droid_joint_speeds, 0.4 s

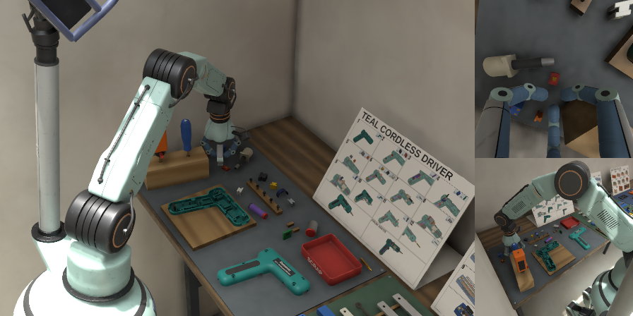R joints -35 40 83 -6 49 -141, 457 332 32, 0 1 -100, -100 1 0, 21, tips 0 -19 133, 16 9 132, -16 9 132. Torso joints 256. Base. Camera -339 -1124 1263, 41 69 -59, 86 -51 0

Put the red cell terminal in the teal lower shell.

[0.02, 0.04, -0.01, 0.00, -0.03, 0.00, 0.85, 0.000, 0.000, 0.000, 0.000, 0.000, 0.000, 0.000, 0.000, 0.000, 0.000, 0.000, 0.000, 0.000]
